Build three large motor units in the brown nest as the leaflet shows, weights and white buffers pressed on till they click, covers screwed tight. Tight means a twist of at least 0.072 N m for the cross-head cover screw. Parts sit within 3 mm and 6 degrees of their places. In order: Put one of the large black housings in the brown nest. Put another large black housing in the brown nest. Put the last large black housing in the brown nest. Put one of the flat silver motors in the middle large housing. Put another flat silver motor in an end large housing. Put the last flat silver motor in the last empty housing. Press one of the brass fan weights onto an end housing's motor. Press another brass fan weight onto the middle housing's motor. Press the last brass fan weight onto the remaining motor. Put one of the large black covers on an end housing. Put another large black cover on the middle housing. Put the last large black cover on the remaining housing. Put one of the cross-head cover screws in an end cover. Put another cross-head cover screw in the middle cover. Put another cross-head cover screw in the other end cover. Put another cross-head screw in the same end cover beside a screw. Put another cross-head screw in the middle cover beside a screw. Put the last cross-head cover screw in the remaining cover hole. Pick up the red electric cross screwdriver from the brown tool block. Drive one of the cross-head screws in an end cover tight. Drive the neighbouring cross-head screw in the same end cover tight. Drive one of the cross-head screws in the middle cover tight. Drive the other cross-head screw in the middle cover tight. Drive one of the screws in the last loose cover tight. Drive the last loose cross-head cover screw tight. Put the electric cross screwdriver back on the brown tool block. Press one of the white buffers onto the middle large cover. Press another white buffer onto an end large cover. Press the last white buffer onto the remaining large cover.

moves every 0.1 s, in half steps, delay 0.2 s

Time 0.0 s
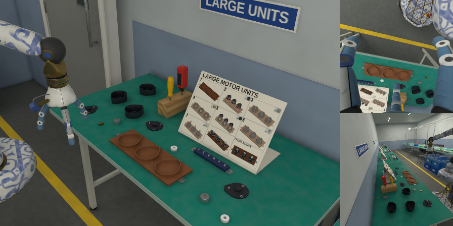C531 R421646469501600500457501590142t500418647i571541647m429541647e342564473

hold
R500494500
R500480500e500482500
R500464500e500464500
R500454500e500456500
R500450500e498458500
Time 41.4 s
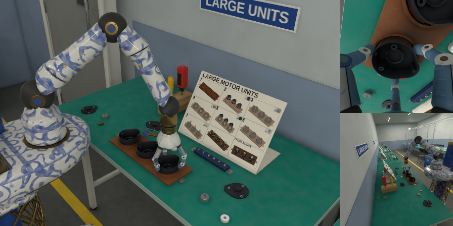C531 R502710503500600500575500566082t500447646i542520647m457521647e456581516

Rt500492500i509507500m492506500
Rt500494500i508507500m493506500
Rt500498500i505506500m496505500
Rt500502500m499503500
R498490500
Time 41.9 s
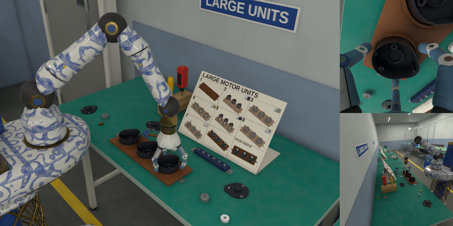C531 R502710503500600500575500566099t500440646i549527647m450526646e456581516

R498474500
R500462498
R502456498t500502500m501500500
R508462492t500507500i495497500m506497500
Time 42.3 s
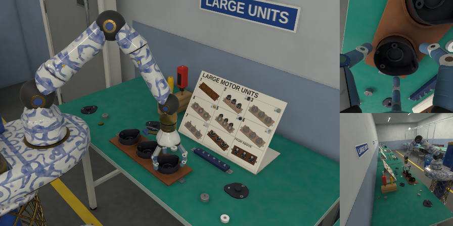C531 R501707503500600500575500566099t500442646i550528647m450528647e455580516

R517472481t500513500i490495500m510494500
R523484471i490494500m511494500
R528494467t500507500i490494500m510494500
R530500465t500509500i490494500m510494500
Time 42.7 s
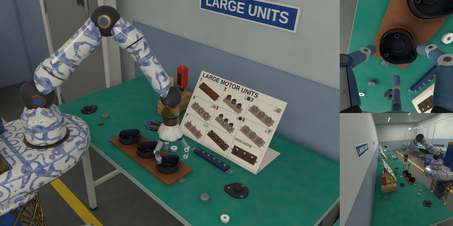C531 R503700501500600500575500566087t500449646i545526647m455526647e451576515

R528504465t500511500i489494500m510494500
R528506467t500511500i489494500m510494500
R528508467t500511500i489494500m511494500
R528508465t500511500i494497500m509495500
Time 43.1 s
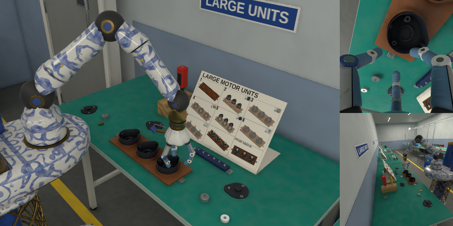C531 R510700493499600500575501566057t500463646i531518647m469518647e455579511

R528508465t500504500i495497500m505497500
R528506467t500504500i496498500m503498500
R528508467t500503499i494497498m505497498
R528508467t500510497i487492494m513493494
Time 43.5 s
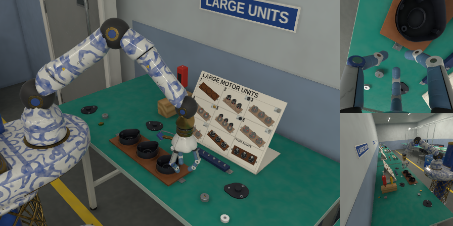C531 R515701486499600500575501566037t500473646i524514647m478513647e459583507

R528508465t500501500i497498499m502499499
R528506465t500505499i493496498m506497498
R528508465t500496502i507504503m493504503
R528508467
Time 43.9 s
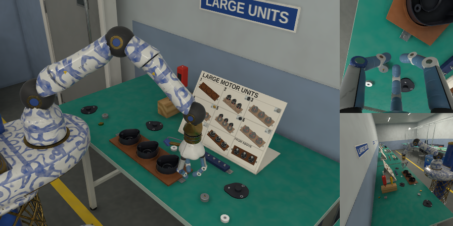C531 R522703478499600500575501566021t500479645i515508644m485509644e463588502

R528506465
R528508465
R528508465
R526510469e515532485
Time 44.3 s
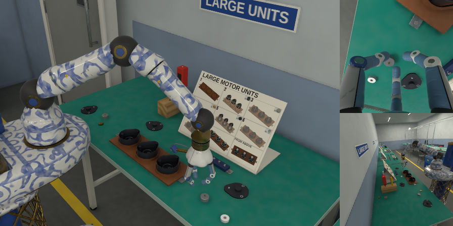C531 R528705471499600500575501566031t500476647i520512646m480512646e467594498

R523514473e513532487
R515512483e509522488
Re502508494
hold
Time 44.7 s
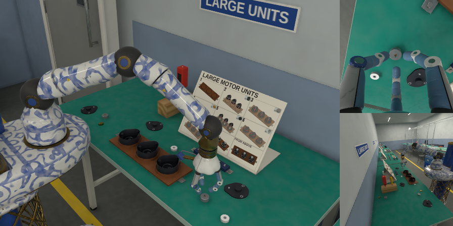C531 R533707464499600500575501566032t500476647i521512646m480512646e470602493

hold
Rt500501500
R500502500t500506500i495497500m504497500
R502508500t500508500i493496500m506496500
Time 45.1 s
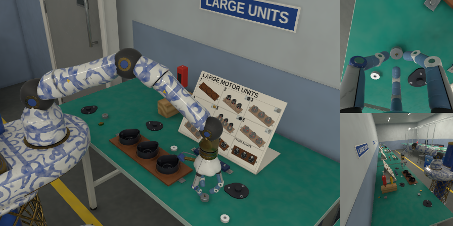C531 R533707464499600500575501566032t500476647i521512646m480512646e470603493

R502512500t500503498i495497498m504497498
R502512500t500502500i499499500m501500500
R500510500t500504501i497498501m503499501
R500510500t500503501i498499501m502499501
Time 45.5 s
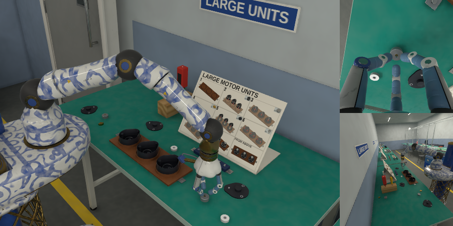C531 R534709464499600500575501566020t500482646i515509646m484509646e471604493

R500510500t500503500i497498500m503498500
R500510500t500503498i496498498m503498498
R500508500t500501500i499499500m501500500
R500506500t500501499i498499499m502499499
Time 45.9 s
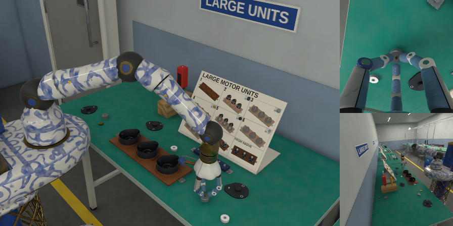C531 R534712464499600500575501566014t500485647i513507647m486508646e471605492

R500506500t500502499i497498498m503498499
R500504500t500499501i500500501m500500501
R500504500t500499501i501501501
R500504500
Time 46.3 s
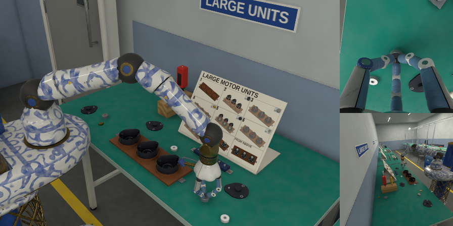C531 R534713464499600500575501566008t500488645i510506645m489506645e471606492

R500500500
Rt500498501i502501501
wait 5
Rt500502500i498499500m501499500
Rt500505500i496498500m504498500
hold
Rt500505500i496498500m504498500
